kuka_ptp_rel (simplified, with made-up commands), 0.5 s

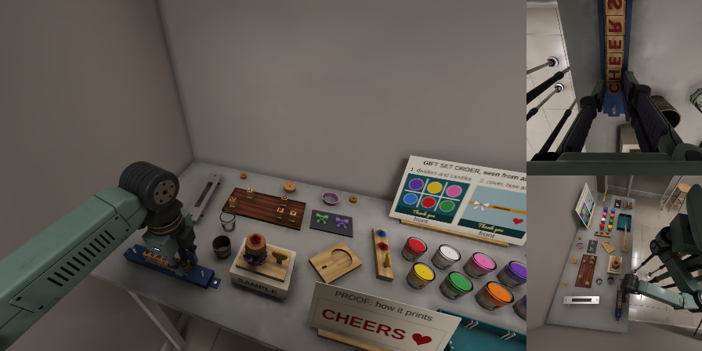R joints -120 95 78 129 79 96 -101, 436 299 53, 0 0 -100, 100 2 0, 24. Torso joints 618. Base. Camera 237 28 540, 74 26 -62, 33 -94 0

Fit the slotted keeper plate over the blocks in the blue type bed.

PTP_REL {A1 2.20, A2 1.96, A3 -3.70, A4 1.01, A5 6.65, A6 -3.67, A7 2.23}
GRIP(46.9)
